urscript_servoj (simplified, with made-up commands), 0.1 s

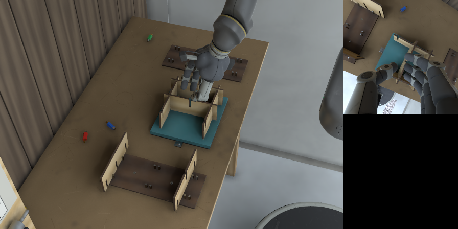R joints 18 41 14 130 4 -11 53, 540 -2 1017, 35 10 -93, 48 -87 8, 15, tips 0 -20 175, 30 18 178, 0 18 177, -30 20 178. Torso joints 996. Base. Camera 131 965 2083, 30 -59 -74, -91 -42 -3
servoj([0.3161, 0.7081, 0.2487, 2.2774, 0.0692, -0.1976, 0.9310])
rq_move(229)
set_thumb([0.000, -0.020, 0.175])
set_index([0.030, 0.018, 0.178])
set_middle([0.000, 0.018, 0.177])
set_ring([-0.030, 0.020, 0.178])
set_torso([0.996])
set_base([0.000, 0.000, 0.0000])

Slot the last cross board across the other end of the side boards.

servoj([0.2947, 0.7107, 0.2835, 2.2872, 0.0009, -0.1709, 0.8679])
rq_move(225)
set_thumb([0.000, -0.022, 0.176])
set_index([0.030, 0.020, 0.178])
set_middle([0.000, 0.020, 0.178])
set_ring([-0.030, 0.019, 0.178])
set_base([0.000, 0.000, 0.0003])
